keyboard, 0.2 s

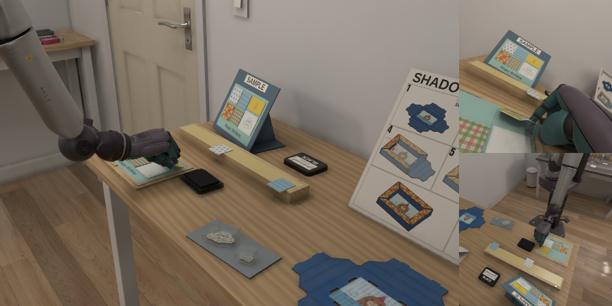R -145 504 1023, 41 84 37, 77 -53 36, 0, tips 16 42 124, 16 55 126, 7 44 68, -10 42 60, -22 40 55. Base. Camera 533, -1 43 90, 100 2 0

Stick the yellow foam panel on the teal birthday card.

> s1 q3
